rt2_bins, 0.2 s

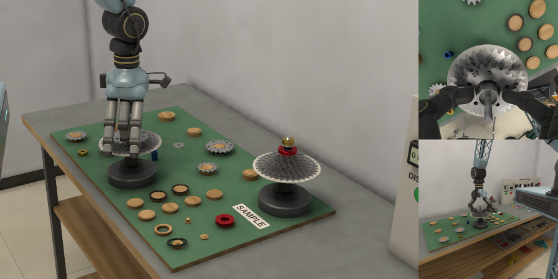R 431 364 134, -1 -1 -100, -29 -96 1, 44, tips 0 -34 157, 30 115 164, 0 32 160, -30 117 163. Camera 300 -976 740, 22 88 -42, 97 -24 1

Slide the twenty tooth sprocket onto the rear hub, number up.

0 128 128 129 128 128 128 180 128 128 128 128 132 126 128 128 128 128 129 127
